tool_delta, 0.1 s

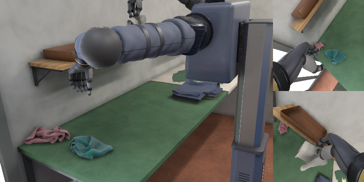R -10 71 1363, -6 100 3, -86 -7 51, 0, tips 12 46 121, 23 59 126, 4 62 127, -13 52 122, -28 53 110. L -216 314 976, 0 100 0, 51 0 -86, 41, tips 15 -19 124, 21 -75 125, 4 -75 125, -13 -75 122, -28 -78 109. Base. Camera 647, -2 32 95, 100 5 0

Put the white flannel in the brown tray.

R500515507499500501500t509533480i497474488m501482492r501494497 L500500500t500500500i500500500m500500500r500500500l500500500 B500500500
